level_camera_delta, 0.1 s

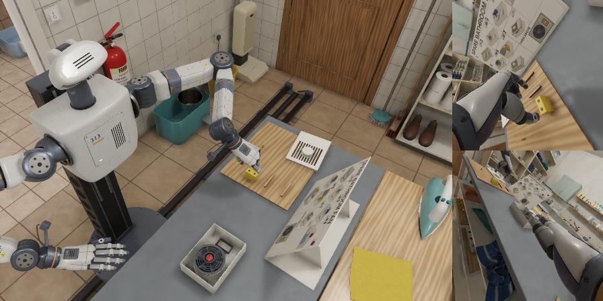R -384 1061 482, 38 92 6, 91 -39 14, 29, tips 55 104 74, 27 143 97, 5 153 102, -17 142 101, -40 123 85. L 111 1043 873, 20 94 28, -81 0 59, 43, tips 15 -7 125, 15 -86 125, 6 -44 74, -10 -40 66, -21 -39 60. Base. Camera 1156, 1 74 68, 100 -2 0

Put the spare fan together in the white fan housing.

R500500500500500500501t501500500i500500500m500500500r500503496l499501500 L504529511500501500500t500500500i500500500m500500499r500500500l501501499
